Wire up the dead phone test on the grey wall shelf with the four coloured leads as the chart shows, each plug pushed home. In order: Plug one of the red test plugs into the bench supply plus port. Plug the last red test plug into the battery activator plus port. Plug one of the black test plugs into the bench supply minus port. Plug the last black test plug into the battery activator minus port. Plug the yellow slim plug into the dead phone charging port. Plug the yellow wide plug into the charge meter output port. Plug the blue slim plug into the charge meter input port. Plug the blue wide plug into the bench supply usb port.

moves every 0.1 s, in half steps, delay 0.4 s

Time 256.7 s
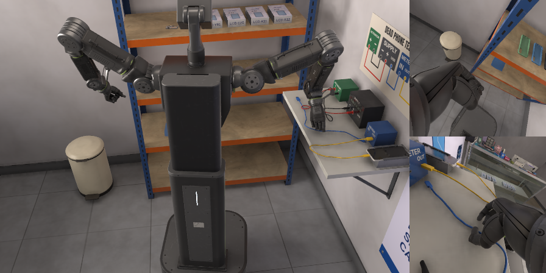C536 R624749594529595494481500402009t515524591i515554592m505536562r492534555l482533550e610643584 L393723639580557518555440442000t518463568i515460605m505463563r492467556l481468550e375621579

hold
hold
hold
hold
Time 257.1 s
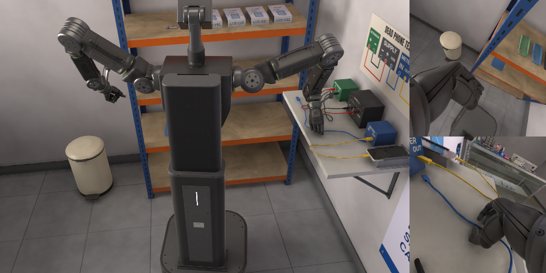C536 R624752594529595494481500402008t515525591i515554592m506536562r492534555l482533550e611647586 L393723638580557518555440442000t518463568i515460605m505463563r492467556l481468550e375621579

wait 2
Rt500505500i500495500
hold
Ri501495500
Ri501495500
Ri501495500
Rt500502500i500495500
Rt500503500i500495499
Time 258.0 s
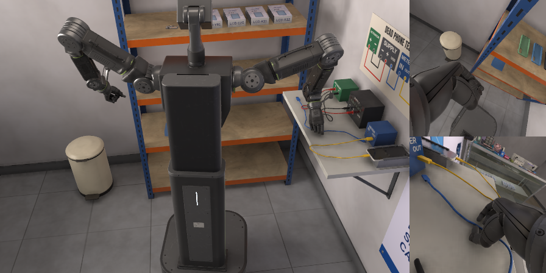C536 R624752594529596494481500402004t515528591i515551592m506536562r492534555l482533550e611647586 L393723638580557518555440442000t518463568i515460605m505463563r492467556l481468550e375621579

Rt500504500
Rt500504500i501496499
Rt500504500i501495499
Rt500505499
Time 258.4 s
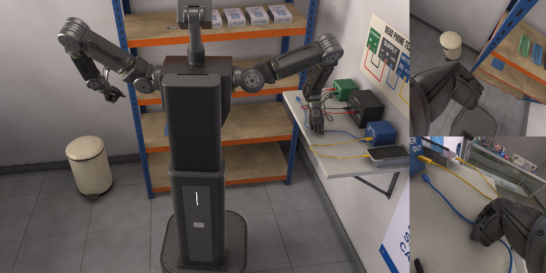C536 R624752594529596494481500402000t515530591i516546592m506536562r492534555l482533550e611647586 L393723638580557518555440442000t518463568i515460605m505463563r492467556l481468550e375621579

Rt500502498i500497498
R502502499t500507496i501493495m500500499r500500499l500500499
Rt501511493i502490492m500500497r500500497l500500498
Rt501512493i502489492
